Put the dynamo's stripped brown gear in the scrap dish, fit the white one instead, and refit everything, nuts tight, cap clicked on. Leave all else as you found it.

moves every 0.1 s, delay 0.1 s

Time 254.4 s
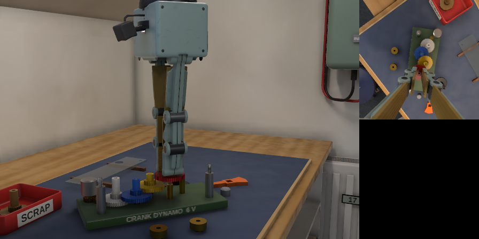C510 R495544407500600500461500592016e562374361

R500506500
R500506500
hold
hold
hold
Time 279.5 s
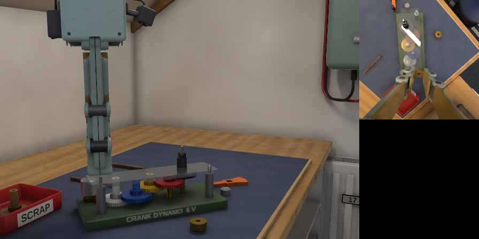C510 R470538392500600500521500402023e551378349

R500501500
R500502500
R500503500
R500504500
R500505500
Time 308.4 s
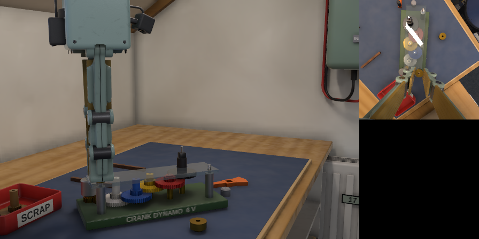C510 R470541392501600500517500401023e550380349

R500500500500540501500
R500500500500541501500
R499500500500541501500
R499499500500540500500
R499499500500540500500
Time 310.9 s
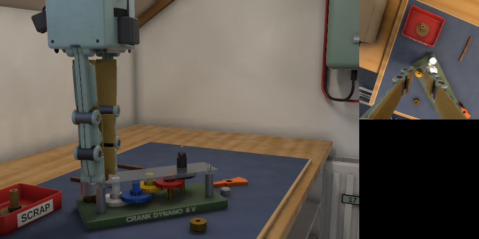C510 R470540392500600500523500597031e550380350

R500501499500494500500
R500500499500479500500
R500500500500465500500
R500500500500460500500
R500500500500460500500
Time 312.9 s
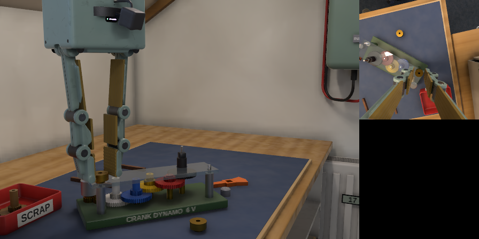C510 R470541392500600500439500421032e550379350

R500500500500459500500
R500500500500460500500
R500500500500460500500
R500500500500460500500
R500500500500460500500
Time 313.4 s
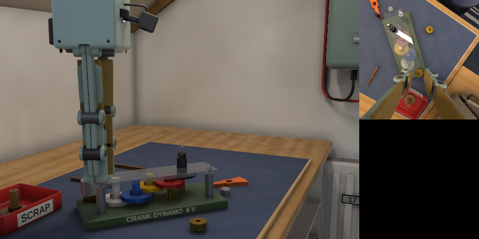C510 R470540392500600500511500401032e550380350

R500500500501460500500
R500500500501460500500
R500500500500460500500
R500500500500460500500
R500500500500460500500
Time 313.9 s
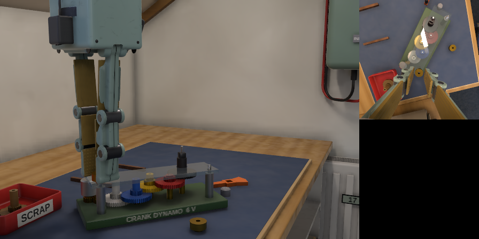C510 R470541392500600500577500436032e550379350

R500500500500460500500
R499501500500460500500
R500500500500460500500
R500499500500460500500
R500500500500460500500
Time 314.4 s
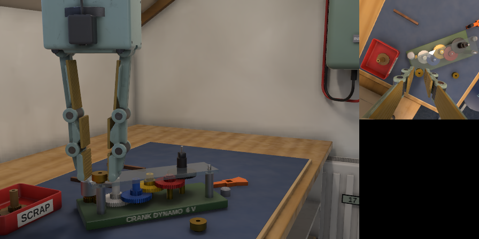C510 R470540392500600500600500507032e550380350

R500500500500460500500
R500500500500460500500
R500500500500460500500
R500500500500468500500
R500500500500483500500
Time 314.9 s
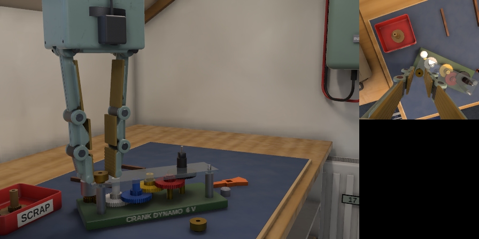C510 R470541392500600500571500571032e550380350

hold
hold
R500500500500501500483
hold
hold
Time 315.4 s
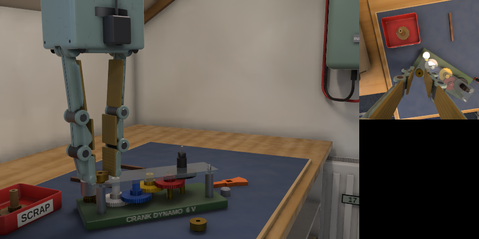C510 R470541392500600500568500573024e550380350

hold
hold
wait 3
R500500500500517500500
R500500500500534500500
R500500500500540500500
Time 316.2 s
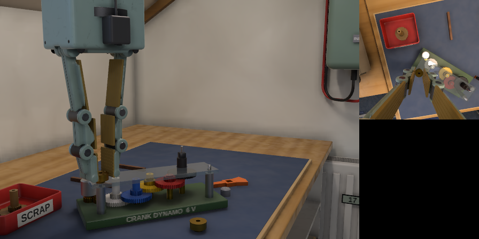C510 R470541392500600500575500566023e550380350

R500500499500540500500
R499500499500540500500
R499500499500540500500
R500500500500540500500
R500500500500540500500
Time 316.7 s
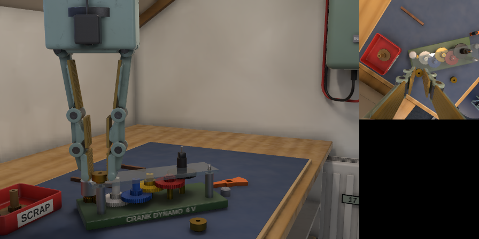C510 R470541392500600500599500489023e550380350

R500500500500540500500
R499500499500540500500
R499500499500540500500
R499500500499540500500
R500500500499540501500
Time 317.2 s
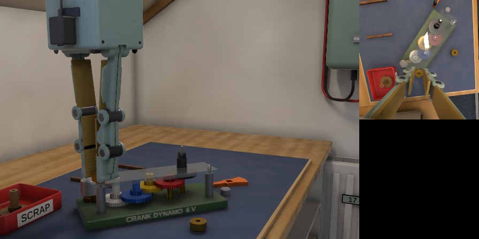C510 R470541392500600501564500423023e550380350

R500500500500540501500
R500500500500540500500
R500500500500540499500
R500500500500540500500
R500499499500541501500
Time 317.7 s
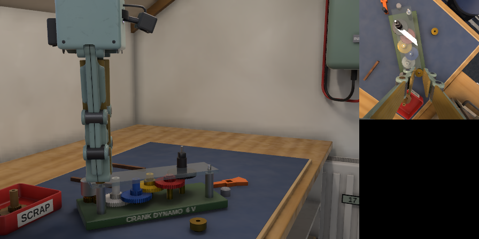C510 R470541392501600500494500400023e550380350

R500499500500541501500
R500499500500540500500
R500499500499540499500
R500499499499540500500
R500499499500540500500
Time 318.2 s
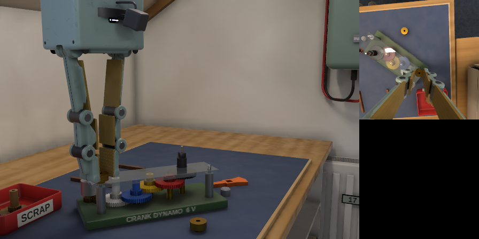C510 R470541392500600500426500432023e550380350

R500499499500540501500
R500499500500540500500
R500499500499540500500
R500499499500540500500
R500499499500540500500
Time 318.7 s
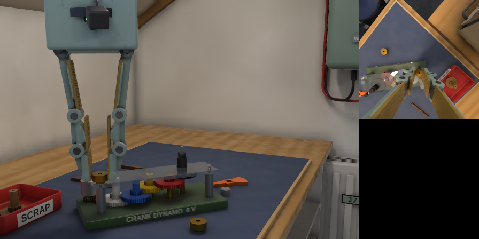C510 R470541392500600500400500502023e550380350

R500499499500540501500
R500499500499540501500
R499499500500540501500
R499499499500541500500
R499499499500540500500
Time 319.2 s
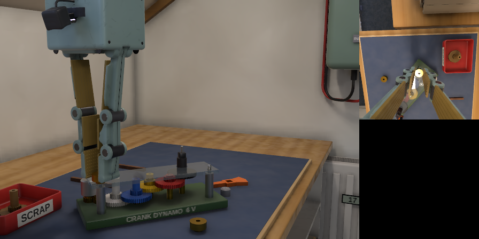C510 R470541392500600500429500570023e550380350

R499499500500540501500
R500499500500541501500
R500499500500541500500
R500500500500491500500
hold
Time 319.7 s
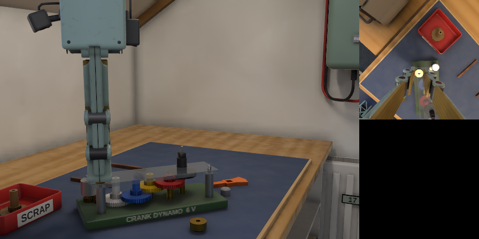C510 R470541392500600500490500599024e550380350

hold
hold
hold
R500500500500516500500
R500500500500533500500
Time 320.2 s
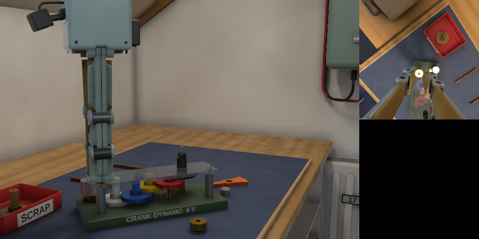C510 R470541392500600501469499595023e550379349

R500500500500541500500
R500500500500540500500
R500500500500527500500
R500500500500511500500
hold
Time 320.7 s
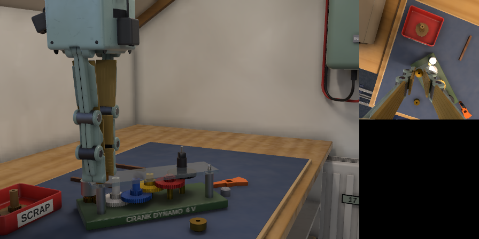C510 R470541392500600500527500596023e550380350

hold
R500500500500501500511
hold
hold
hold
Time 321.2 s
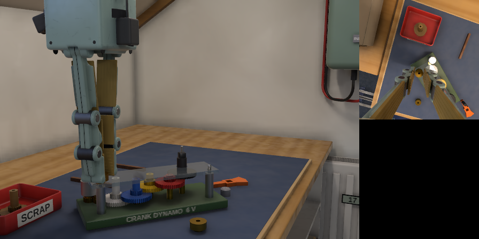C510 R470541392500600500528500596034e550380350

hold
hold
R500492500500494500500
R502485499500486500500
R509479498500477500500
R516482497500470500500
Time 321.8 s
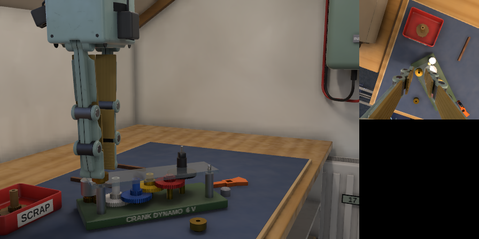C510 R471536392500600501514499599034e552376348

R525490496499466500500
R530501495499465499500
R531510495499465499500
R530514495500465499500
R529516496500465499500
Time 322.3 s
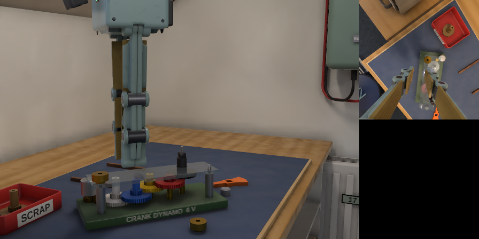C510 R485536389499600500452499588034e560368348

R528517495499464499500
R527519495499464498500
R526520495500465498500
R525521495500466499500
R523519496500468499500
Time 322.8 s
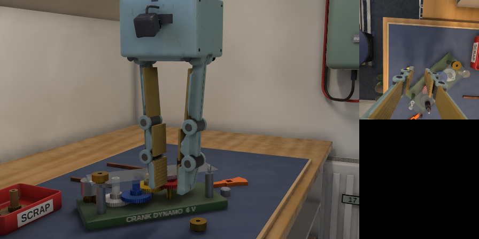C510 R498545387500600500411500545034e561367350

R517516497500476499500
R511512498500485499500
R506507499500493499500
hold
hold
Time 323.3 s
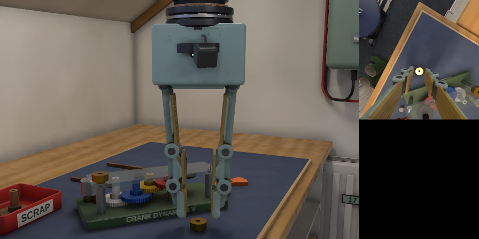C510 R507552386500600500400500507034e561369352

hold
R500506500
R500512499
R499513499
R500510499
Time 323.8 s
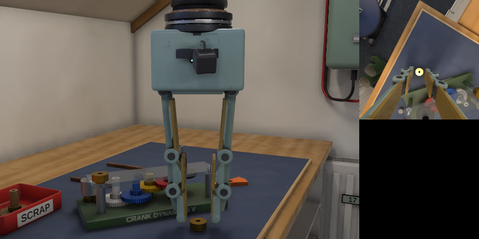C510 R506556386501600500400501508034e559371353

R500505500
hold
hold
R500500500500500501480
hold
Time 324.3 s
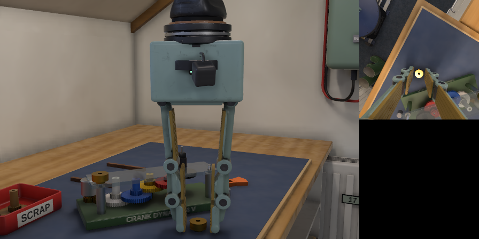C510 R506557386501600500400501508034e559372354

hold
hold
hold
hold
hold
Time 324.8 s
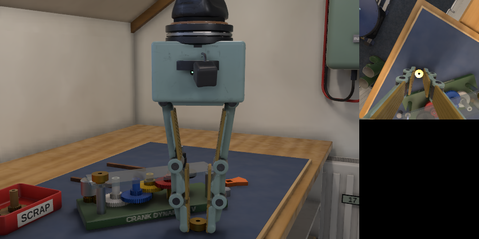C510 R506557386500600500400500508023e559372354

hold
R500494501500494500500
R501487502500487500500
R502481504499478500500
R502479506499472499500
R502478510500468499500
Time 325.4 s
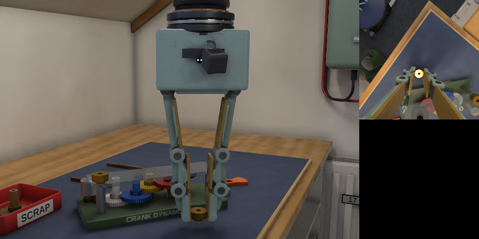C510 R507552387500600500401500483023e562367353

R502478513500467500500
R504481515500467500500
R505483517500466499500
R505483519500466499500
R504485520500467500500
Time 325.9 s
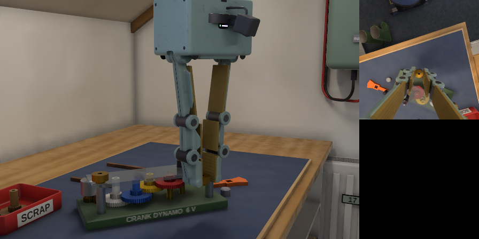C510 R509541395500600500431500428023e569362355

R505488521500467500500
R506490522500466500500
R506495522501468500500
R506500521501471500500
R504506514501478500500
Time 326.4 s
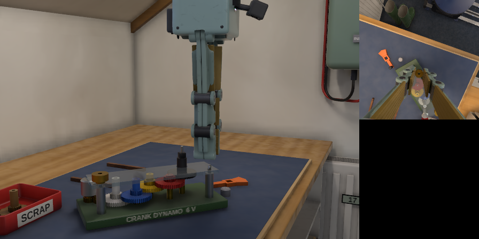C510 R511536406500600499485499401023e573362361

R501509507501485500500
R500506503501493500500
hold
hold
hold
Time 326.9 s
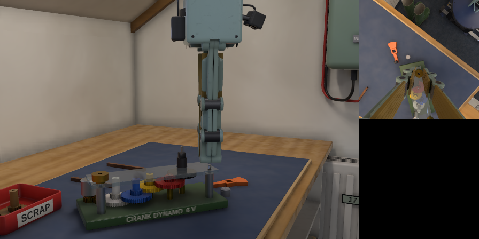C510 R512538409500600500504500400023e572364362

R500501500
hold
R499502499
R500503499
R500505500
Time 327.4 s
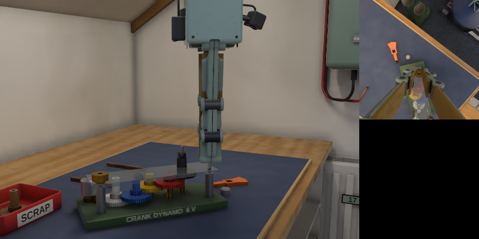C510 R512539409500600500503500400023e572364362

R500505500
R500505500
hold
R500500500
hold
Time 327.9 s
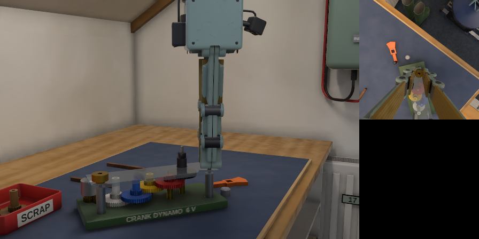C510 R512541409500600500503500400023e571365363

hold
hold
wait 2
R499500499500502500500
R499500499500516500500
R499500499500532500500
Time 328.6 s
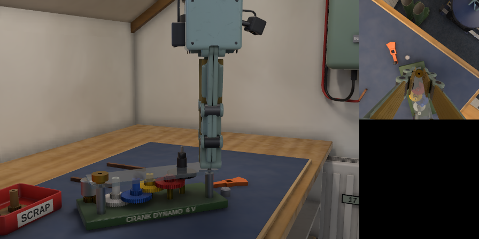C510 R512541409500600500494500400023e571365363

R499500500500540500500
R499500500500541500500
R499500500500541500500
R499500499500541500500
R499500499500541500500
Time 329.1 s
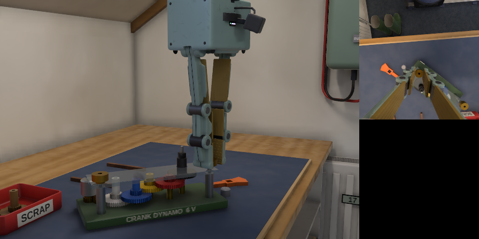C510 R512541409500600500427500432023e571366363

R499500499500541500500
R499500500500541500500
R500500500500541500500
R499500499500541500500
R499500499500541500500
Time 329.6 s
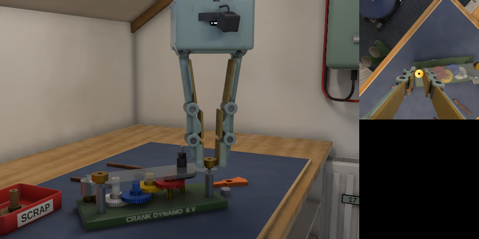C510 R512541409500600500400500501023e571365363

R499500499500541500500
R500500500500541500500
R500500500500540500500
R499500499500540500500
R499500499500540500500
